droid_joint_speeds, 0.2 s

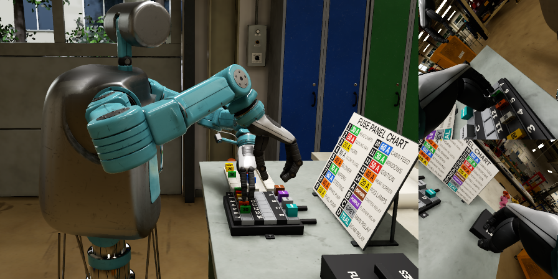R joints 119 83 -94 133 -104 78 -129, 417 -327 245, 0 0 -100, 100 1 0, 27, tips 15 26 124, 21 68 126, 4 68 125. L joints 72 25 -75 108 79 -59 -14, 395 -43 94, 0 -9 -100, -1 100 -9, 11, tips 15 -34 123, 20 -59 125, 3 -61 126. Torso joints 317. Base. Camera 219 -1284 559, 6 97 -24, 100 -6 1

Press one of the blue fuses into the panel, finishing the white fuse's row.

[0.00, 0.01, 0.00, 0.00, 0.00, -0.01, -0.02, 0.72, 0.000, 0.000, 0.000, 0.000, 0.000, 0.000, 0.000, 0.000, 0.000, 0.00, 0.65, 0.08, 0.16, 0.49, 0.09, -0.55, 0.86, 0.000, 0.005, 0.005, 0.005, -0.007, 0.002, 0.000, 0.000, 0.000, 0.000, 0.000, 0.000, 0.00]
